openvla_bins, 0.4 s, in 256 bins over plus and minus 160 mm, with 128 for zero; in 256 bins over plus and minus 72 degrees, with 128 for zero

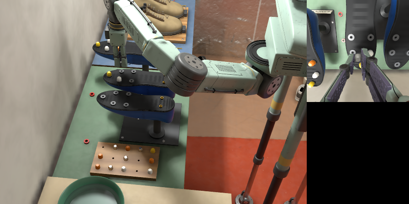R -115 -150 1399, 0 72 70, -11 69 -71, 14. Base. Camera 1869, 0 -71 -70

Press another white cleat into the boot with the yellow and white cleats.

126 125 138 128 128 128 0 128 128 128
